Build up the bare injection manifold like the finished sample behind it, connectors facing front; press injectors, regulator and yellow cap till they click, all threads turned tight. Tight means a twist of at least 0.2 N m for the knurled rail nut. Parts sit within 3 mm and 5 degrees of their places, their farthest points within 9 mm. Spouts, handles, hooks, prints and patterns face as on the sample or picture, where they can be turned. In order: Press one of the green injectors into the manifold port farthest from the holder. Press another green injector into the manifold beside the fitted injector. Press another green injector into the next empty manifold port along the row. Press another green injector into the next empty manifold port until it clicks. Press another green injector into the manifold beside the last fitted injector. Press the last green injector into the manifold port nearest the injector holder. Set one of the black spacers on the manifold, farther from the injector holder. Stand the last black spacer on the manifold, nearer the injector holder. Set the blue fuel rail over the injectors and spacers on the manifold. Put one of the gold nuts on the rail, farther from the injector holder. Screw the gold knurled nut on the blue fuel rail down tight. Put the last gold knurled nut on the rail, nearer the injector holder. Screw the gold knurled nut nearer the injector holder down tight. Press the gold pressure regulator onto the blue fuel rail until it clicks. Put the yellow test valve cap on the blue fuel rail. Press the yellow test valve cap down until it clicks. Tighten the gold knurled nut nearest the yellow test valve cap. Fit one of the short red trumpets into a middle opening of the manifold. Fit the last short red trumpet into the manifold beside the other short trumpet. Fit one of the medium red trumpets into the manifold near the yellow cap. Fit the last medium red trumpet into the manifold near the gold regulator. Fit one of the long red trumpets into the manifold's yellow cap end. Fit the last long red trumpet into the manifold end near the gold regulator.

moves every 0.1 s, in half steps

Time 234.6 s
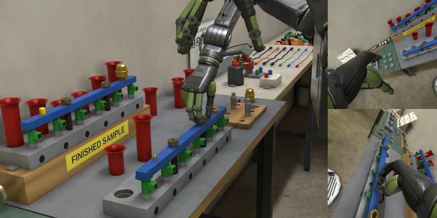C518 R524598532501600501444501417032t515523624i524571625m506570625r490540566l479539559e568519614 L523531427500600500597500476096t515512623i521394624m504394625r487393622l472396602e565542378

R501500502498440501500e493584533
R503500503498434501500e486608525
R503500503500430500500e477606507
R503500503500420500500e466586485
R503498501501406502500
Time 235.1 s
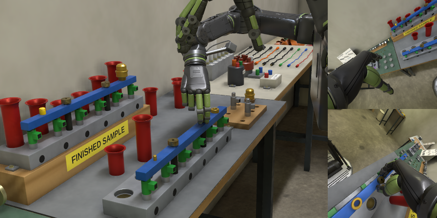C518 R524599533502600500506500400032t515523624i524571625m506570625r490540566l479539559e563543618 L522531427500600500597500476096t515512623i521394624m504394625r487393622l472396602e565542378

R501498502501394502500t500504500i500496500m500495500
R500498500500386500500
R502500499500396500500t500504500i500496500m500495500e440512425
R503498501500418500500t500504500i500496500m500495500
R503498503501446502500i500496500m500495500
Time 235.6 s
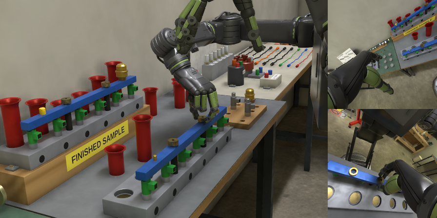C518 R523598532501600500581499441021t515528624i524565625m506564626r490540566l479539559e549550601 L522531427500600500597500476096t515512623i521394624m504394625r487393622l472396602e565541378

R503498503501476502500t500498500i500496500m500499499
Ri500496500m500500499
Rt500503499i500499500m500497499
Rt501512497i499496498m500493498r500500498l500500499
R501500502t501519495i498493497m500490496r500500497l501500497
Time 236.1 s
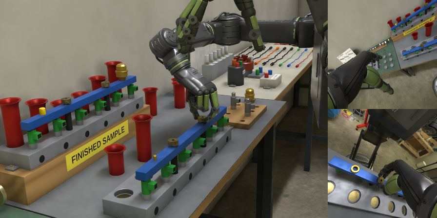C518 R523598532501600501584500446019t516529624i524562625m506563625r490540565l478539559e548550599 L523531427500600500597500476096t515512623i521394624m504394625r487393622l472396602e565541378

R501500502500506500500t502524492i498489496m499487494r500500497
R501500502500518500500t502524492m499486494r500500497l501501497e505496513
R503500501500536500500t501519494i499491497m499488495r500500497
R503500501500552500500t501520493i498490497r500500497l500500498
R503500503500562500500t501519494r500500497l500500498e533494545
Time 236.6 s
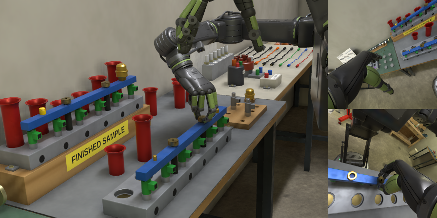C518 R523598532501600501564500423017t515530624i524562625m505562625r490540560l479540554e551550604 L523531427500600500597500476096t515512623i521394624m504394625r487393622l472396602e565541378

R503500503500566500500t501520493l500500498
R503500501500566500500t502523492i498489497m500487495r500501498l500501498
R501500502500566500500t503526491i498488496m500485494l500501498
R501500502500566500500t503527489i498487495m500485493r500501498e536482537
R503500501501566502500r499501499l500501499
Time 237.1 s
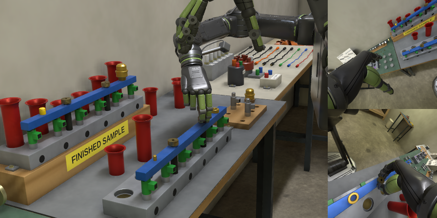C518 R524598532502600501509501400017t515531624i523562625m506562625r490541557l478541552e561547615 L523531427500600500597500476096t515512623i521394624m504394625r487393622l472396602e565541378

R503500503501566502500r499501499
R503500503498566501500e530464521
R503500503498566501500
R503498501500566500500r500501499
R501498502500568500500
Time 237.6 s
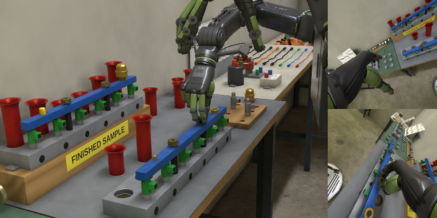C518 R524599532501600500450501413017t513531624i523562625m506563625r490542556l478542551e568537621 L523531427500600500597500476096t515512623i521394624m504394625r487393622l472396602e565542378

R501500502500566500500
R501500504500568500500
R501500504499568498500
R500500504500568500500t507526490i498488496m499482492
R500500504500568500500
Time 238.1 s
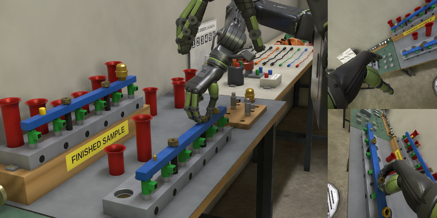C518 R524599532500600500410500457017t511531623i524561625m506564625r490543556l478542551e565534618 L523531427500600500597500476096t515512623i521394624m504394625r487393622l472396602e565542378

R500498504500560500500
R501498504502544499500t509526490
R501498504502530499500
R500500506500524500500t511526490
R500500506500524500500
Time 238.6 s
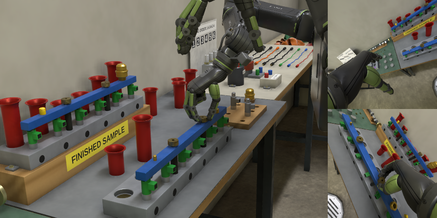C518 R524599531500600499401499488016t515531624i524559624m506564626r490543556l478542551e559535611 L523531427500600500597500476096t515512623i521394624m504394625r487393622l472396602e565541378

R501500508502524499500e483490479
R501500508501526497500
R501498504500498500500i498492497m499481491
hold
hold
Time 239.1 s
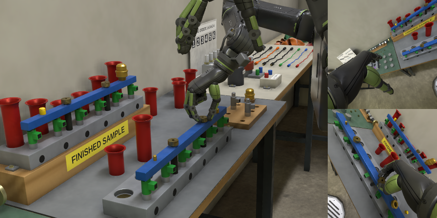C518 R524598531499600499400499493016t515531624i524560624m504564625r490543556l478542551e557534610 L523531427500600500597500476096t515512623i521394624m504394625r487393622l472396602e565541378

hold
R501498502
Rt505523492i498492497m501484493
Rt502510498i499497499m501493498
R501496504t500499500i500501500m500501500
Rt500498500i500503500m499503500
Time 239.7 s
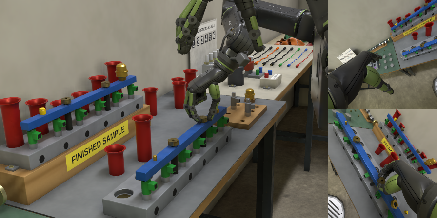C518 R524598531499600499400499493019t515529624i524562625m504565626r490543556l478542551e557534609 L523531427500600500597500476096t515512623i521394624m504394625r487393622l472396602e565541378

Rt501496500i500504500m499504500
Rt501493500i500508500m501507500r500500503l501498502
Ri500508501m502505500r500499504l500499503
Rr500498507l500498506
Rt500499500l500500504
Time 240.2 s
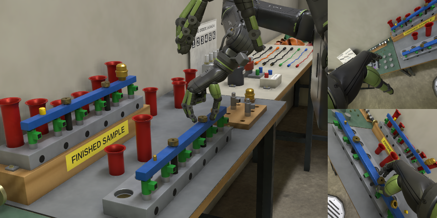C518 R523598532499600499400499493034t515522624i524571625m505572626r490541562l478540556e557534609 L522531427500600500597500476096t515512623i521394624m504394625r487393622l472396602e565541378

Rm501500500r500500503l500500502
R503494501r500500502l501500502
R503490501t500497501i499504500m501503500r500500502
R502476510t500494501i499506500m500506500r500500502
R502460523t500495500l500500501
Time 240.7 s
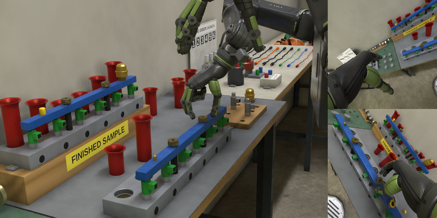C518 R523595533499600499400499494043t515518625i523576626m506576626r490541565l479540559e558533610 L522531427500600500597500476096t515512623i521394624m504394625r487393622l472396602e565541378

R508458553500498500500l500499501
R514466585500496500500
R520480610498492501500
R526492621500490500500e633524587
R531504623500488500500e644532572
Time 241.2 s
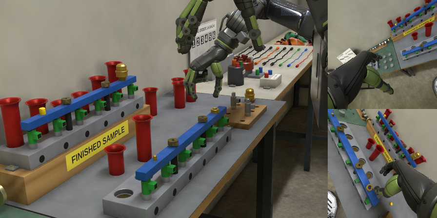C518 R528589558500600499401499487046t515516624i523577626m506578626r490541566l478539559e583534629 L523531428500600500597500476096t515512623i521394624m504394625r487393622l472396602e565541378

R534508620500486500500e651538557
R536510619500482500500
R539510620502482499500
R543512621502480499500
R544512618502478499500
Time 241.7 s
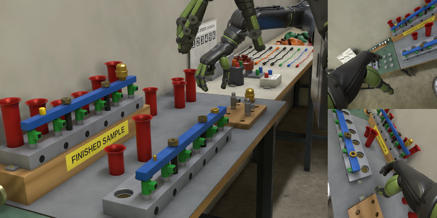C518 R538592589500600499404500471046t515516624i523577626m506578626r490541566l478539559e622546638 L523531427500600500597500476096t515512623i521394624m504394625r487393622l472396602e565542378

R546512617502478499500
R547510615502478499500
R549510614502478499500
R551512613502478499500e553524481
R555512612502480499500e541522484
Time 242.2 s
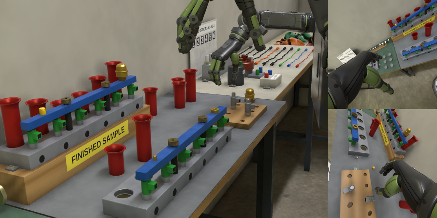C518 R551595620500600499412500453046t515516624i523577626m506578626r490541566l478539559e644554633 L523531427500600500597500476096t515512623i521394624m504394625r487393622l472396602e565542378

R557512611502480499500e527518487
R560512608502482499500
R561512607502484499500
R567514605502486499500
R567516600502488499500
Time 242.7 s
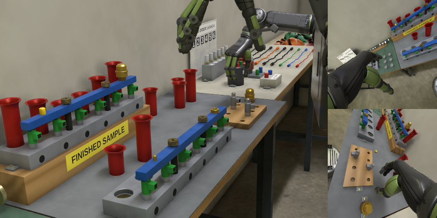C518 R567599649500600499419500441046t515516624i523577626m506578626r490541566l478539559e649557631 L523531427500600500597500476096t515512623i521394624m504394625r487393622l472396602e566541377

R563522589502492499500
R555528573502494499500
R540530547
R522528524e498508501
R509520507
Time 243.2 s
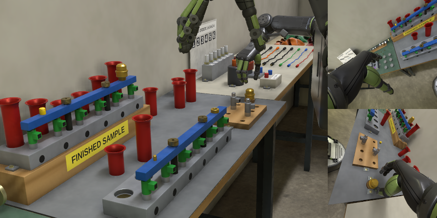C518 R578607663500600499421500438046t515516624i523577626m506578626r490541566l478539559e649557631 L523531428500600500597501476096t515512623i521394624m504394625r487393622l472396602e566541378

R503510501
hold
R497500499
hold
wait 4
R496498495
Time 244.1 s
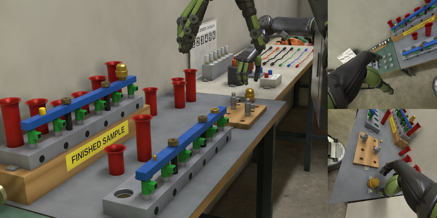C518 R578608663501600500421500438046t515516624i523577626m506578626r490541566l478539559e649557631 L523531428500600500597500476096t515512623i521394624m504394625r487393622l472396602e565542378

hold
hold
hold
R500500500
R498506501
R497522499
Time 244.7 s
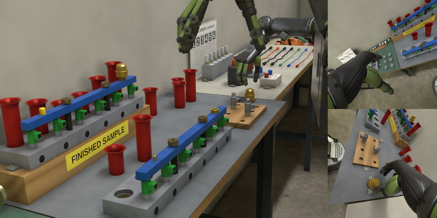C518 R578609663500600500421500438046t515516624i523577626m506578626r490541566l478539559e649557631 L523531428500600500597500476096t515512623i521394624m504394625r487393622l472396602e565542378

R497538499
R500542500
R500538500t500506500i500495500m500494500
R499524498
R499510498i500495500m500494500
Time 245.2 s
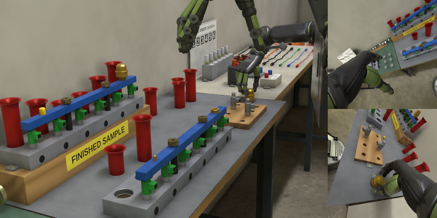C518 R578618663501600499421500438036t515521624i523573626m506572626r490541566l478539559e648557632 L523531428500600500597500476096t515512623i521394624m504394625r487393622l472396602e565542378

R497502499t500504500i500494500m500494500
Rt500504500i500494500m500494500
Rt499500500i500494500m500494500
Rt500498500i500494500
Ri500494500m500499499
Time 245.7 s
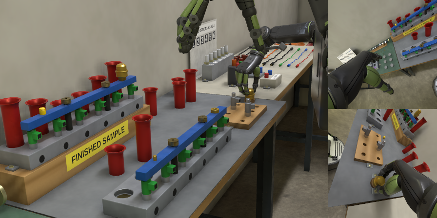C518 R577618663500600499421500438029t515522625i523565626m506566626r490541566l478539559e648557632 L523531428500600500597500476096t515512623i521394624m504394625r487393622l472396602e565542378

Rt500501500i500498500m500498499
Rt501510498i500497498m500495498l501500499
Rt501515497i499495498m500493498r500500497l501500497
hold
Rt501515497i499494498m500492497r500500497l501500497
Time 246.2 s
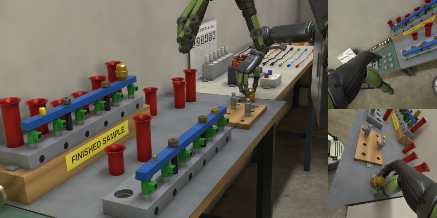C518 R578618663500600499421500438026t515523624i523564625m506565626r490541563l479539557e648557632 L523531428500600500597501476096t515512623i521394624m504394625r487393622l472396602e565542378

Rr500500497l501501497
hold
Rr500500497l500500498
Rl500500498
R500494500r500501497
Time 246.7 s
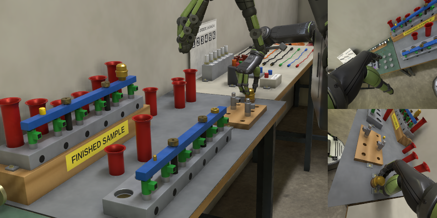C518 R578618663500600499421500438025t515523624i524564625m506564625r490540559l479539553e648557632 L523531428500600500597500476096t515512623i521394624m504394625r487393622l472396602e565542378

R499486498
R498464494l500501499
R494440485500498500500r499501498
R483424457500496500500
R470420428500496500500t501516496i499492498m500492497r500501499l500501499
